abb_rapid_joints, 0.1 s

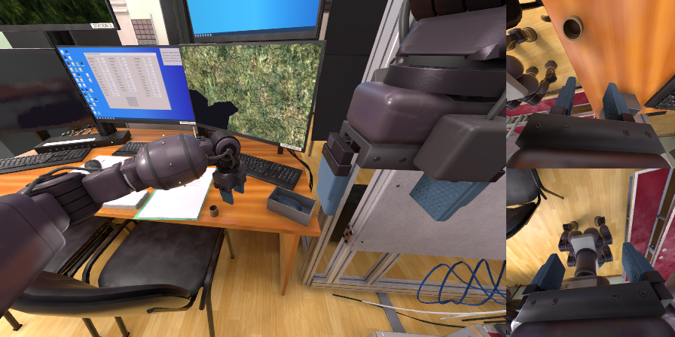R joints 112 61 -39 139 120 -108 110, 444 -115 351, 0 0 -100, 0 -100 0, 94. L joints 88 48 -52 97 -105 95 -55, 706 97 97, -2 -7 -100, 88 -47 1, 47. Torso joints 114. Camera 308 6 475, 82 6 -57, 7 -100 0
T_ROB_R: MoveAbsJ [112.2,60.6,-39.2,138.7,119.6,-108.3,109.6], vmax, fine, tool0;
T_ROB_R: g_MoveTo 94.0;
T_ROB_L: MoveAbsJ [87.7,48.0,-52.4,96.6,-105.1,95.1,-55.1], vmax, fine, tool0;
T_ROB_L: g_MoveTo 46.6;
Set_torso [114.0];

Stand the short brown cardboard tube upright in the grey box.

T_ROB_L: MoveAbsJ [85.3,52.9,-52.7,99.2,-106.0,94.6,-57.3], vmax, fine, tool0;
